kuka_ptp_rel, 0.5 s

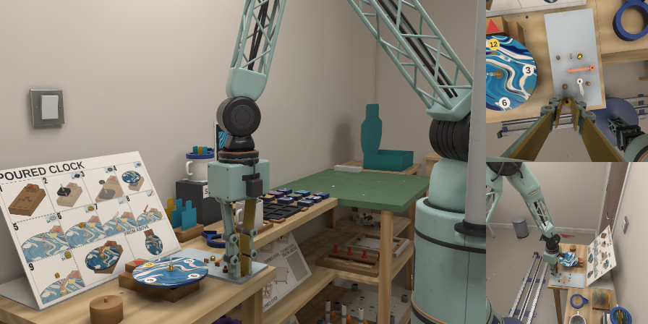R joints -45 36 130 -1 14 -119, 440 408 833, 0 -1 -100, -26 -97 0, 21. Torso joints 89. Camera -109 1240 1212, 54 -83 -14, -84 -54 -1

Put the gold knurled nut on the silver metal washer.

PTP_REL {A1 -0.29, A2 -3.96, A3 -2.56, A4 0.31, A5 6.54, A6 -0.04}
GRIP(0.0)
